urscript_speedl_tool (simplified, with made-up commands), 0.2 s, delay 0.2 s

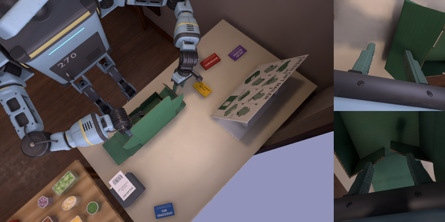R -257 964 222, 0 100 -1, 69 -1 -73, 60. L -22 966 449, -25 94 -25, -67 -35 -65, 51. Base. Camera 1049, -8 95 31, 100 9 0

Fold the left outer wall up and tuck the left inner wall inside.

right: speedl(in_tool([0.000, 0.000, 0.000, 0.00, 0.00, 0.00]), a=5)
right: rq_move(116)
left: speedl(in_tool([-0.004, 0.119, 0.057, 0.01, 0.00, 0.01]), a=5)
left: rq_move(78)
set_base([0.000, 0.000, 0.00])
